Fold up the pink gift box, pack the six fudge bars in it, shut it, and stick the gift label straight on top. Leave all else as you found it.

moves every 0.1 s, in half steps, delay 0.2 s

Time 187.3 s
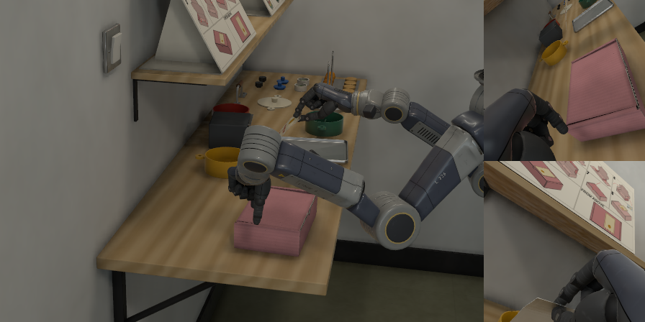C521 R540655724425564514441424528000t516540623i518550624m506545563r490543556l478542551e658688714 L511669615498598518510518402024t515480624i515427625m507457574r490460566l478461560e574662592

R503496377500506500500e444490495
R500496376e431486490
R490500378500502500500
R475506383
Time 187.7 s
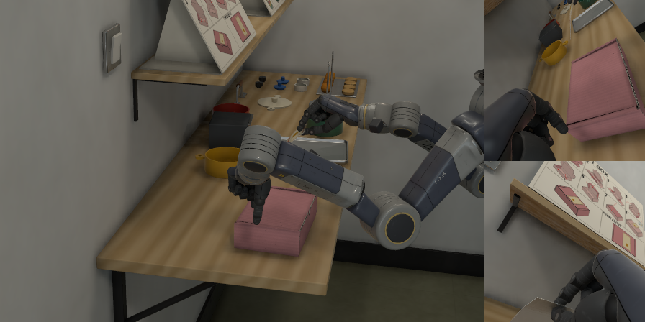C521 R540654696425564517442425531000t516540623i518550624m506545563r490543556l478542551e650686713 L511669615498598518510518402024t515480624i515427625m507457574r490460566l478461560e574662592

R463512390500498500500
R457514401500496500500
R460514419500494500500
R468510440
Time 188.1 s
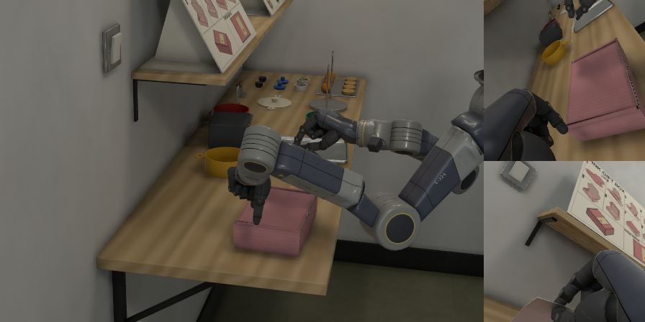C521 R535655670425564518443424531000t516540623i518550624m506545563r490543556l478542551e633681706 L511669615498598518510518402024t515480624i515427625m507457574r490460566l478461560e574662592

R480506463
R494502485
Rt505511496i500491496
hold
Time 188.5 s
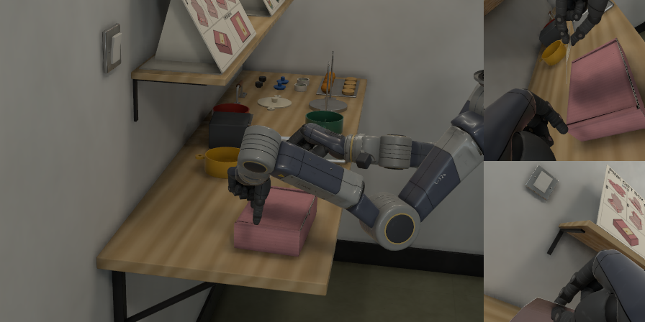C521 R527658656425564517442424530000t516540623i518550624m506545563r490543556l478542551e625675699 L511669615498598518510518402024t515480624i515427625m507457574r490460566l478461560e574662592

hold
hold
hold
R503498503
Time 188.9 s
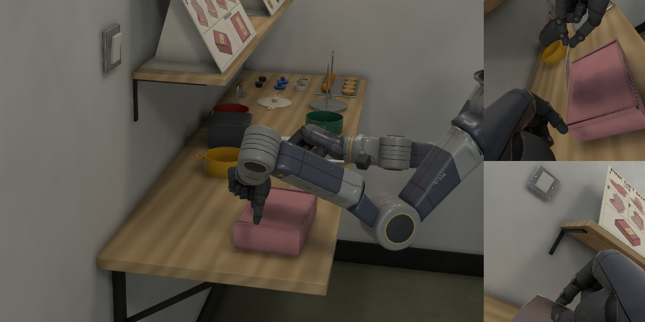C521 R527658655425564516442424529000t516540623i517550624m507545563r490543556l478542551e624675699 L511669615498598518510518402024t515480624i515427625m507457574r490460566l478461560e574662592

hold
R502498504i501492497
hold
hold
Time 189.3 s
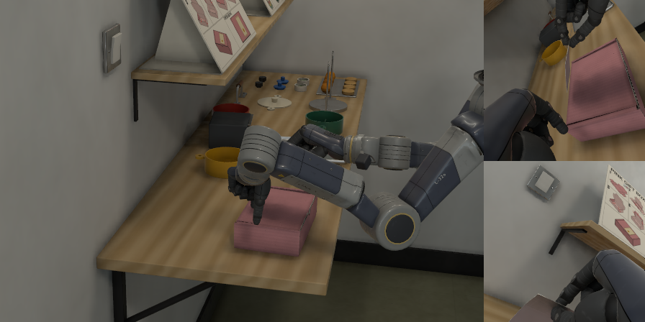C521 R527658656425564516442424529000t516540623i517550624m507545563r490543556l478542551e625675699 L511669615498598518510518402024t515480624i515427625m507457574r490460566l478461560e574662592

R498512501 L500498515494504496500e494490496
R493524503 L500500530488506492500e486482493
R493526503 L499500544482508488500e481476495
R499522503 L497500551479510487500e474468500
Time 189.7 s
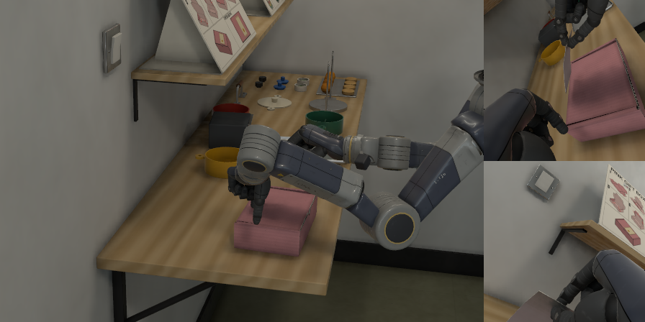C521 R527659656425564516442424529000t517540623i517551625m506545563r490543556l478542551e625675699 L511669616500599516509516402024t515480624i515427625m507457574r490460566l478461560e574661592

R513522499 L497500555479510485500e470462506
R524524496t503511496i502490496 L499502559479510485500e467458514
R530526494t502511496 L500504563479508485500
R531528496 L504508566479504485500
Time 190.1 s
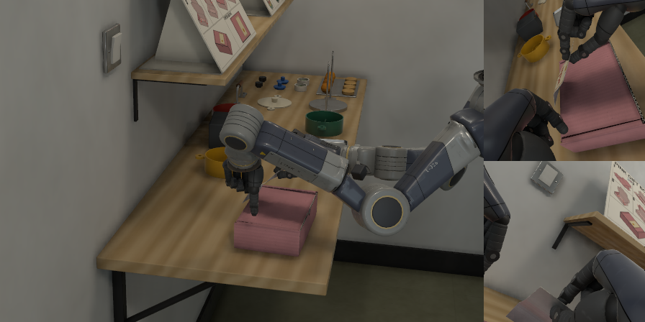C521 R526665656425564516442424529000t518540623i517551625m506545563r490543556l478542551e626677700 L511669626511599501503500400024t515480624i515427625m507457574r490460566l478461560e569655592

R526532496 L513516568483494485500
R523534497499500498500 L524520568489486489500
R518532497498500494500 L527522560492484492500
R516530498498500490500 L524520553494484496500
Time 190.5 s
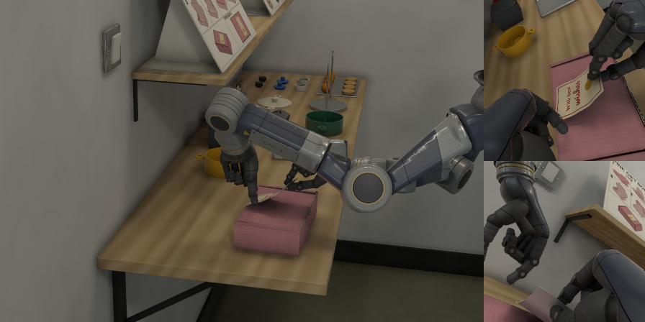C521 R532671655425564516442424529000t518541623i517551625m506545563r490543556l478542551e631679701 L512672639522596485500485401024t515480624i515427625m507457574r490460566l478461560e563649599

R511524500498500486500 L520524542497486497500
R508518499496500486500 L516526528498490496500
R506508498t501510497 L510524513
L506520504
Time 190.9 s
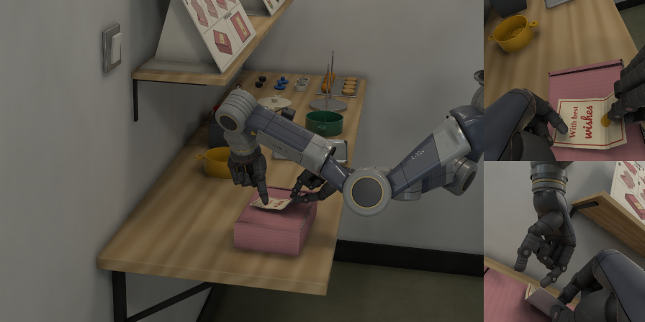C521 R535678654430569515436429530000t518541623i517551625m506545563r490543556l478542551e633680701 L517677651529594484511480403024t515480624i515427625m507457574r490460566l478461560e565654605

L504512500
hold
R502498504t500511496i501489496
hold
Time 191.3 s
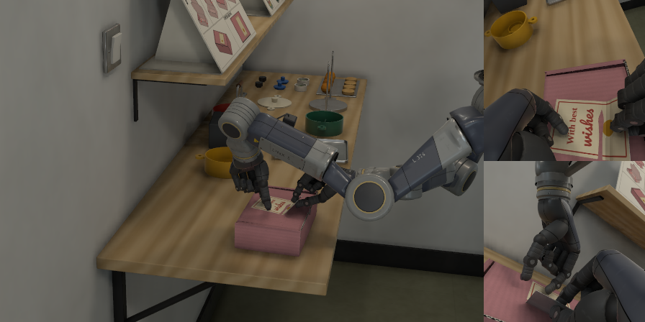C521 R536680653432572514434431531000t518541623i517551625m506545563r490543556l478542551e633680701 L518681652530594484513480403023t515480624i515428625m507457574r490460566l478461560e567656605

Rt500508497i501491497
Rt500503499i501497499 L501506497497500499500i499498501
Rt500499500i500501500
Rt500498500i500503500 L504508498i499497501
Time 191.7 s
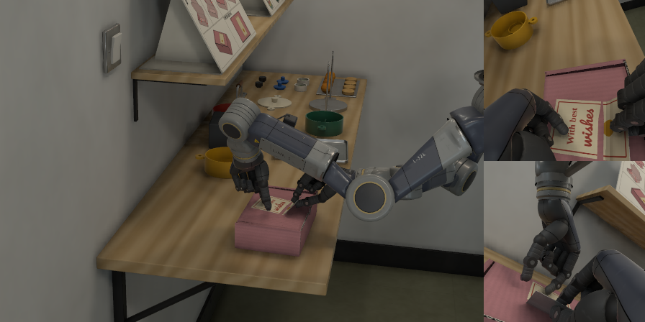C521 R536680653432572514434431531000t518541624i517551625m506545563r490543556l478542551e633680701 L518681653529594485513480403023t515480624i515428625m507457574r490460566l478461560e567656605

Rt500497500i500504500
Rt500496500i500505500 L503508497
R503500501t498489500i499510500m500500502r500499502l500498504
R514498498t496487500i499509500m500499507r500498506l500499503 Li499495500
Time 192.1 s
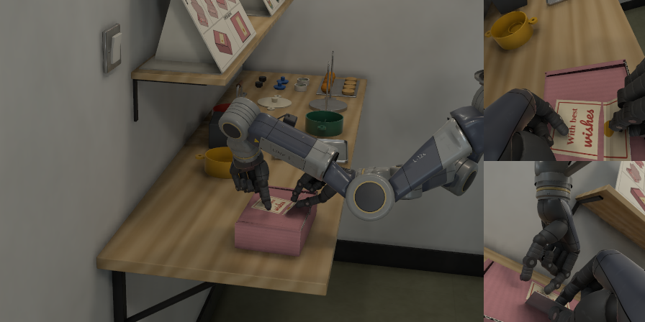C521 R536680654432572515434431531000t519539624i517554625m507545563r490543556l478542551e633680701 L518681653529594485513480403022t515480624i515429625m507457574r490460566l478461560e567656605

R529496497t495488500i499507500m500499505r500500505l501498506
R540490492500500496500t494492500m500498505r500499503l501499504 Li498494501
R546488490498498490500m500499504r500500502l500500503 Li498492501
R537480491493490479500t496496500i499501500r500500502l500500502
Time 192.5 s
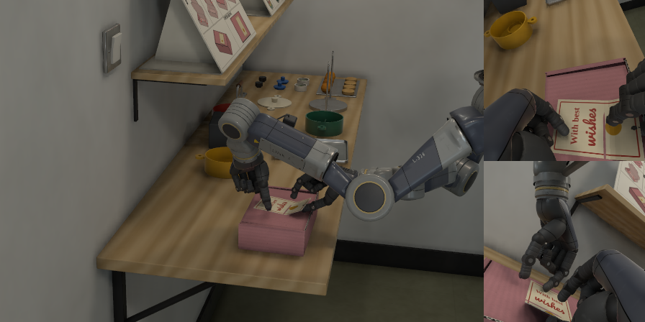C521 R539680654432572515434432532012t517526624i516564625m507544569r490541561l479540556e635681701 L518681652530594484512480403021t515480624i516431624m507457574r490460566l478461560e567656605

R526472494490480470500m500500502r500500502l500500502 Li497490501
R513472499487478464500t498499500m500501502r500500502 Li497490501
R504476498485480463500t499498501r500500502 Li497489501
R490482502484486461500t500499501r500500502 Li498490501
